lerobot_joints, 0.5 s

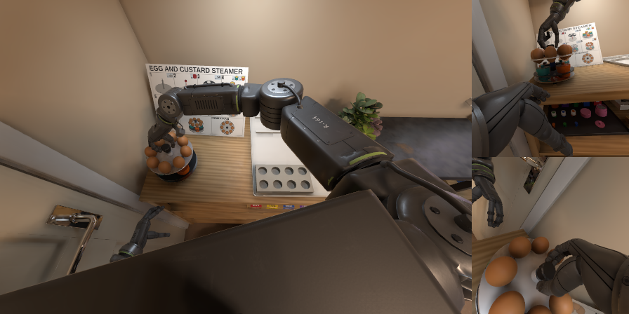R joints 78 2 -95 67 100 -49 -33, 498 152 139, 1 -3 -100, -3 100 -3, 34, tips 13 16 105, 20 63 105, 6 63 105, -9 36 47, -18 35 43. L joints -53 26 6 121 92 -17 -38, 265 217 8, 27 -57 -78, -96 -9 -27, 81, tips 13 10 103, 18 -89 104, 3 -90 105, -11 -90 102, -24 -88 86. Torso joints 797. Base. Head -15 60. Camera 116 -16 630, 48 -13 -87, -26 -97 0
{"right_j1.pos": 78.3, "right_j2.pos": 2.0, "right_j3.pos": -95.3, "right_j4.pos": 67.4, "right_j5.pos": 99.7, "right_j6.pos": -48.8, "right_j7.pos": -33.3, "right_grip.pos": 43, "right_thumb_x.pos": 13.2, "right_thumb_y.pos": 16.1, "right_thumb_z.pos": 104.8, "right_index_x.pos": 20.1, "right_index_y.pos": 62.7, "right_index_z.pos": 105.5, "right_middle_x.pos": 5.7, "right_middle_y.pos": 63.2, "right_middle_z.pos": 105.4, "right_ring_x.pos": -8.6, "right_ring_y.pos": 35.8, "right_ring_z.pos": 47.2, "right_little_x.pos": -18.3, "right_little_y.pos": 35.3, "right_little_z.pos": 43.1, "left_j1.pos": -53.2, "left_j2.pos": 25.7, "left_j3.pos": 6.3, "left_j4.pos": 120.8, "left_j5.pos": 92.2, "left_j6.pos": -17.3, "left_j7.pos": -37.9, "left_grip.pos": 100, "left_thumb_x.pos": 12.6, "left_thumb_y.pos": 10.4, "left_thumb_z.pos": 103.3, "left_index_x.pos": 17.7, "left_index_y.pos": -89.0, "left_index_z.pos": 104.3, "left_middle_x.pos": 3.3, "left_middle_y.pos": -89.5, "left_middle_z.pos": 105.2, "left_ring_x.pos": -10.5, "left_ring_y.pos": -90.1, "left_ring_z.pos": 102.1, "left_little_x.pos": -23.7, "left_little_y.pos": -87.9, "left_little_z.pos": 85.7, "t1.pos": 797.2, "forward.pos": 0.0, "left.pos": 0.0, "turn_left.pos": 0.0, "pan.pos": -14.9, "tilt.pos": 60.0}

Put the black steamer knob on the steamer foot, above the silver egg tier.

{"right_j1.pos": 75.2, "right_j2.pos": -9.8, "right_j3.pos": -87.8, "right_j4.pos": 41.6, "right_j5.pos": 113.0, "right_j6.pos": -72.5, "right_j7.pos": -79.7, "right_grip.pos": 16, "right_thumb_x.pos": 12.6, "right_thumb_y.pos": 19.5, "right_thumb_z.pos": 104.9, "right_index_x.pos": 20.1, "right_index_y.pos": 54.1, "right_index_z.pos": 105.5, "right_middle_x.pos": 5.7, "right_middle_y.pos": 55.6, "right_middle_z.pos": 105.5, "right_ring_x.pos": -8.6, "right_ring_y.pos": 33.8, "right_ring_z.pos": 55.2, "right_little_x.pos": -17.3, "right_little_y.pos": 32.3, "right_little_z.pos": 50.1, "left_j1.pos": -53.2, "left_j2.pos": 25.7, "left_j3.pos": 6.2, "left_j4.pos": 120.8, "left_j5.pos": 92.1, "left_j6.pos": -17.2, "left_j7.pos": -37.9, "left_grip.pos": 100, "left_thumb_x.pos": 12.6, "left_thumb_y.pos": 10.4, "left_thumb_z.pos": 103.3, "left_index_x.pos": 17.7, "left_index_y.pos": -89.0, "left_index_z.pos": 104.3, "left_middle_x.pos": 3.3, "left_middle_y.pos": -89.5, "left_middle_z.pos": 105.2, "left_ring_x.pos": -10.5, "left_ring_y.pos": -90.1, "left_ring_z.pos": 102.1, "left_little_x.pos": -23.7, "left_little_y.pos": -87.9, "left_little_z.pos": 85.7, "t1.pos": 797.7, "forward.pos": -0.2, "left.pos": 0.0, "turn_left.pos": 0.0, "pan.pos": -14.9, "tilt.pos": 60.0}
